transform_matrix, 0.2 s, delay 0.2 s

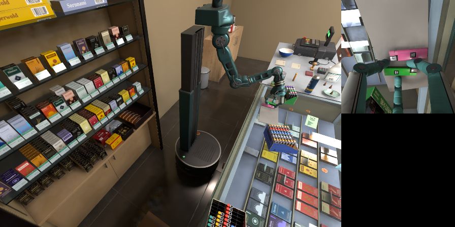R 518 91 1019, 0 0 -100, -80 60 0, 46, tips 0 -31 153, 27 16 152, -27 15 153. Base. Camera 386 -1114 1826, -41 62 -67, 86 51 -5
matrix: -0.599 -0.801 0.003 0.518 -0.801 0.599 0.002 0.091 -0.003 -0.001 -1.000 1.019; gripper: 0.046; thumb: 0.000 -0.031 0.153; index: 0.027 0.016 0.152; middle: -0.027 0.015 0.153
base: 0.000 0.000 0.000

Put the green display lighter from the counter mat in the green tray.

matrix: -0.600 -0.800 0.001 0.518 -0.800 0.600 0.000 0.091 -0.001 -0.001 -1.000 1.019; gripper: 0.031; thumb: 0.000 -0.026 0.152; index: 0.023 0.014 0.151; middle: -0.023 0.013 0.152
